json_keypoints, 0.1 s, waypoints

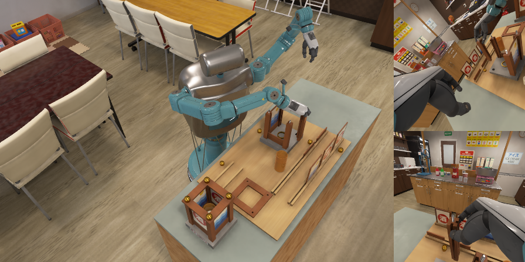R 499 257 1066, -17 58 -80, 94 33 4, 8, tips 15 30 124, 17 63 125, 7 45 62. L 241 471 1155, 0 0 -100, -100 0 0, 20, tips 15 -22 124, 15 -72 126, 6 -43 74. Base. Camera 1279 -565 2101, -65 22 -73, 42 90 -10
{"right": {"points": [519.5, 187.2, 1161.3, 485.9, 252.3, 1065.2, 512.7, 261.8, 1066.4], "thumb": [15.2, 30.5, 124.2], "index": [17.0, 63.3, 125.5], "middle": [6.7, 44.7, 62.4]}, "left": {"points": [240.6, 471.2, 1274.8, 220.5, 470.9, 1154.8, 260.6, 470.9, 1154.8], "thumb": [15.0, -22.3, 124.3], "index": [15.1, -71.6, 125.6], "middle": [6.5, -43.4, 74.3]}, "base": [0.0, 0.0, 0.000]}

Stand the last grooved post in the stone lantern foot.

{"right": {"points": [500.6, 196.9, 1158.3, 468.2, 267.9, 1066.6, 487.0, 274.5, 1067.3], "thumb": [18.2, 53.6, 116.1], "index": [19.3, 40.7, 116.8], "middle": [6.7, 44.8, 62.3]}, "left": {"points": [240.4, 471.2, 1274.8, 220.1, 470.9, 1154.8, 260.7, 470.9, 1154.9], "thumb": [14.4, -21.5, 124.3], "index": [15.0, -71.6, 125.5], "middle": [6.5, -43.6, 74.1]}, "base": [0.1, -0.1, 0.000]}
